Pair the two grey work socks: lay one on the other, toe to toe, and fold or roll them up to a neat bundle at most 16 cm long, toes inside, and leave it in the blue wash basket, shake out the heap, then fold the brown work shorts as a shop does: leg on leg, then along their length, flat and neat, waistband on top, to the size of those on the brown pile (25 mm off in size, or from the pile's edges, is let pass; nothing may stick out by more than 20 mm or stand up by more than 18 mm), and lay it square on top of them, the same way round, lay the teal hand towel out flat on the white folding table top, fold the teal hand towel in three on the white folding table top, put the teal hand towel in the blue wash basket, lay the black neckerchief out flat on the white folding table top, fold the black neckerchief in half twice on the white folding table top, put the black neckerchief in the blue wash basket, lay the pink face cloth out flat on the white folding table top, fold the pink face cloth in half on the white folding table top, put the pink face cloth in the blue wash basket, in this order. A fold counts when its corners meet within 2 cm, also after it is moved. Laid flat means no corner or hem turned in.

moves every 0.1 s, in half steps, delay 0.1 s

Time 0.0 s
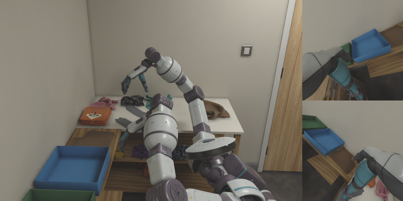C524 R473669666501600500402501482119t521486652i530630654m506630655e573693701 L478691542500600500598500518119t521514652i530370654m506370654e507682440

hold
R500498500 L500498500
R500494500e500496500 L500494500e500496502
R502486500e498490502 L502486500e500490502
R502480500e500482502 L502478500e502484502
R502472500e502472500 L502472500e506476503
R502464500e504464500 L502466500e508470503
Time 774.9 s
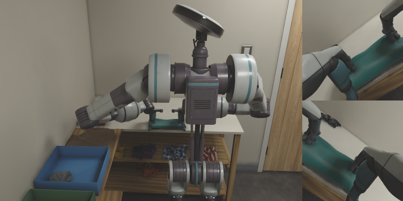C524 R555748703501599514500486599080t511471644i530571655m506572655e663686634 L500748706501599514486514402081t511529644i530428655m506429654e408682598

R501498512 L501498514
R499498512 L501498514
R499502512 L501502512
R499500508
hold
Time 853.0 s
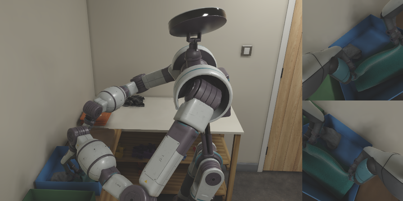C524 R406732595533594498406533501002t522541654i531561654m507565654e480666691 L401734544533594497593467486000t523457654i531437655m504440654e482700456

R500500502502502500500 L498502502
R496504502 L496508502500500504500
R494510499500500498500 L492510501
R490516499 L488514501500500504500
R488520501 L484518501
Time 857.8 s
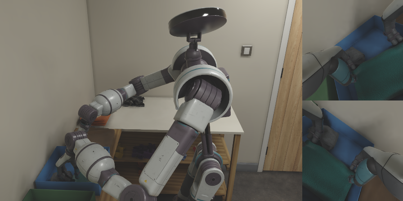C524 R400737597534594497406535503022t521536654i530579654m506580654e478667687 L392738544525597498596475487022t522463653i530421655m506421654e481700457

R498468502 L501466492500500496500
R498468504 L501468492498500496500
R497470508500498500500 L501470490498500496500
R497470514 L501470490498500496500
R498472518498498500500e503478516 L501472490500500496500
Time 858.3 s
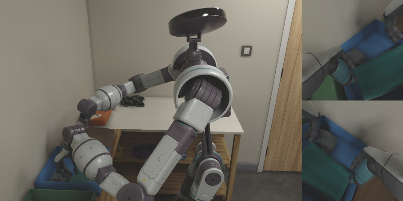C524 R399729598534594498406534503022t521536654i530579654m506580654e477664689 L393729542529596498595471487022t522463653i530421655m506421654e479698456

R498472520 L501472488500500496500
R498472524500498500500 L499472488500500496500
R500474528500498500500 L499474488498500496500
R499474532 L499474486498500496500e487484489
R499476532 L501476486500500496500
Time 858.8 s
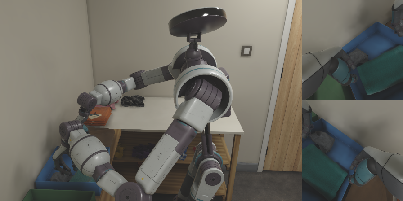C524 R399722604534594497406534501022t521536654i530579654m506580654e479659694 L393722538532595498594468487022t522463653i530421655m506421654e476695455

R499480530500498500500 L501480488500500496500
R500484524 L499484490
R498490520 L499488492500500498500
R499496514 L501496494
R499498506
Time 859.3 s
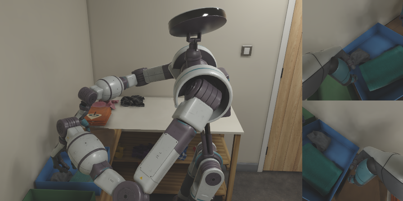C524 R398718610534594498406534500022t521536654i530579654m506580654e482657698 L393718536534594498593466487022t522463653i530421655m506421654e475693453

hold
hold
hold
B500499498
B502498492
B504496484
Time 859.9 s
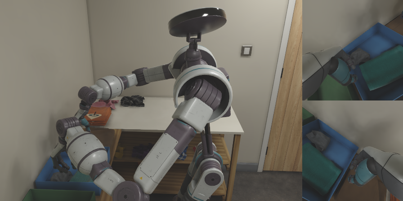C524 R399717611534594498406534500022t521536654i530579654m506580654e483657699 L393718536534594498593466486022t522463653i530421655m506421654e474693454

B506493475
B508490466
B510488458
B512486450
B513483443
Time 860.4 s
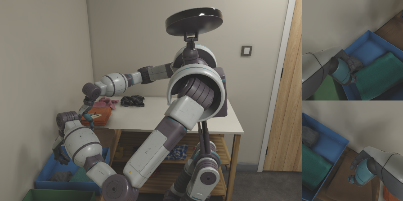C524 R402717633533594494407534511022t521536654i530579654m506580654e497657712 L388718559534594494591466476022t521463653i530421655m506421654e458693470

B514481436
B516480431
R502500502498500500500 B517478426
R500500502 B518477421
B518476418
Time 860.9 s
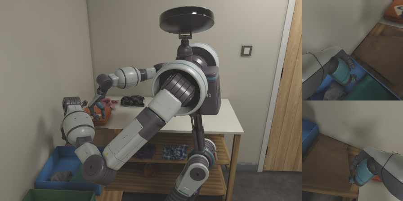C524 R418717678531594485412534533022t521536654i530579654m506580654e531657733 L386718610531594486582466455022t521463653i530421655m506421654e431693509

B519475415
B519474414
L502498500 B519474413
B519474413
L502498498500500500500 B519475414
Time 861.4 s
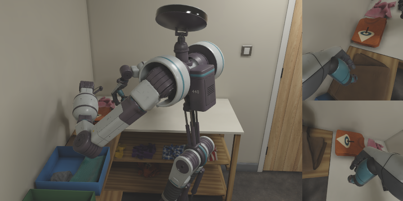C524 R452718729525594476426534558022t521536654i530579654m506580654e577657746 L402718673526594477565466432022t521463653i530421655m506421654e414693563

B518475416
B518476419
B517477423
L500498500 B516479428
B515481434
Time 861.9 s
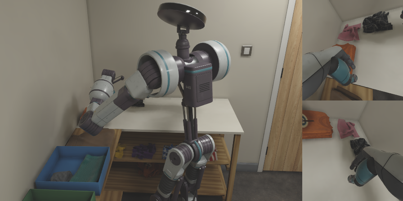C524 R498718764517594470446534577022t521536654i530579654m506580654e622657744 L434718725518594470542465416022t521463653i530421655m506421654e413693615

B514483440
B512485447
B511487454
B509489462
B507491470
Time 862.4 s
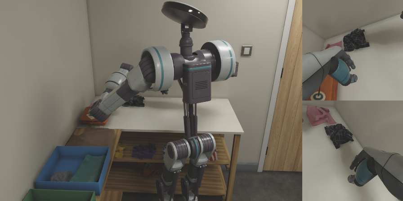C524 R534718779511594467462534586022t521536654i530579654m506580654e649657737 L463718754512594467525465410022t522463653i530421655m506421654e421693648

B505494478
B503497487
hold
hold
hold
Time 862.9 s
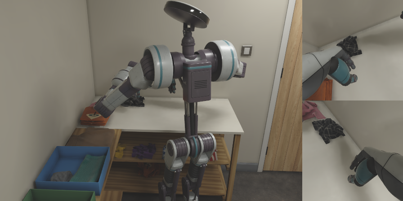C524 R544718782509594467467534588022t521536654i530579654m506580654e655657734 L472718761510594467520466408022t521463653i530421655m506421654e423693656

hold
hold
R490504501504500502500t500499500i500501500m500501500 L495502508504500500500t500501500i500499500m500499500
R476506502510498505500t500496500i500505500m500504500 L487506513510502503500t500505500i500496500m500496500
R456510502516498505500t500492500i500508500m500507500 L476510520518502504500t500508500i500492500m500492500
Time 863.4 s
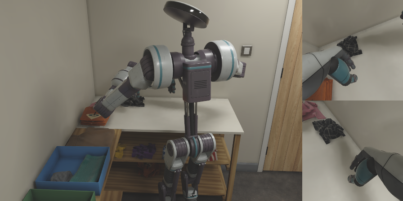C524 R543718782508595468467532588023t521536654i530580654m506580654e654658734 L471718762510595469520467408023t521463653i530420655m506420654e423693655

R443512505521498508500t500491500i500509500m500508500 L469514527524504504500t500509500i500491500m500491500
R429516506527496510500 L465518535528504504500m500494500
R423520507531494513500 L460520539532504505500
R419522507533494513500e462536501 L458522540534506505500
R417522507533496515500e460538498 L458522540536506505500
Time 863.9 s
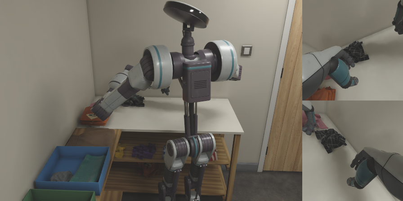C524 R526722785501599489462510592042t521527654i530589654m506589654e646665735 L462722771505599490518490402042t521473653i530411655m506411654e419694646

R417522507533496515500e456542494 L456524540536506507500
R419526507531496513500e455548490 L456524540536504507500
R419524507533494513500e451550490 L458524542536504505500
R417526507533494515500e451552486 L458526540536504505500
R419526507533496515500e447552483 L456524540536506505500
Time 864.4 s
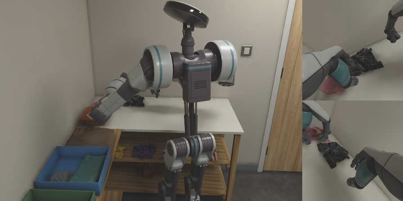C524 R504728788490598517458480589042t521526654i530589654m506589654e634677733 L451728783500598520513520403042t521473653i530411655m506411654e419698637

R421524507533496513500e446552479 L458524540536506507500
R427522506531496513500e448550479 L460524539532504505500
R435522504527496510500e454544480 L467522533528504504500
R451516506521498510500 L474514526522502504500
R465512505513498507500 L484512519516502503500
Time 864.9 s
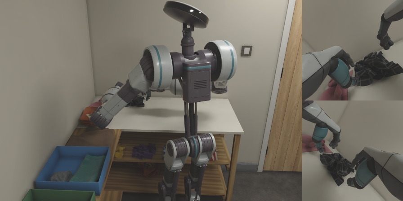C524 R485733791479589540459455579042t521526654i530589654m506589654e621688728 L441733794497589545507545411042t521473653i530411655m506410654e421701632

R484508503508498503500 L493508509
L498502504504500500500
hold
L500502498
R500500500
